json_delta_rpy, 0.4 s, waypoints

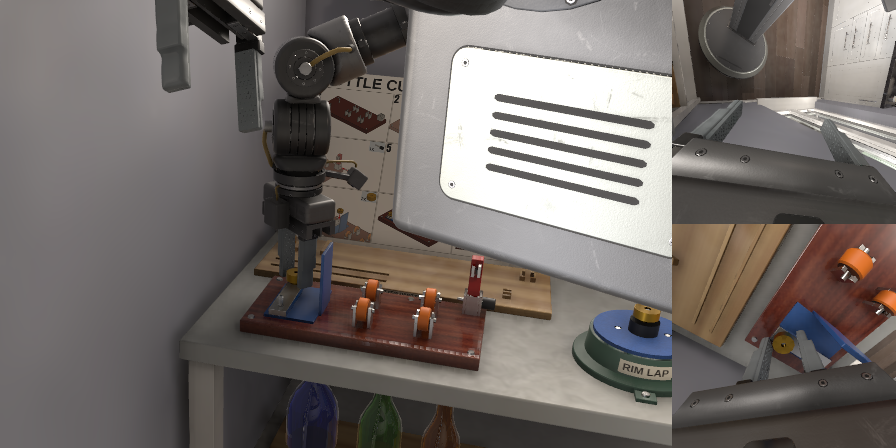R 562 -272 907, 0 0 -100, -96 28 0, 35. L 392 46 1223, -41 34 -84, -19 88 44, 110. Camera -72 497 1358, 56 -75 -35, -79 -61 5

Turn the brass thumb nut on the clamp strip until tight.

{"right": {"position": {"x": 0.6, "y": -0.9, "z": 0.5}, "rotation": {"roll": 0.0, "pitch": 0.0, "yaw": 55.5}}, "left": {"position": {"x": 0.4, "y": -0.4, "z": -0.2}}}
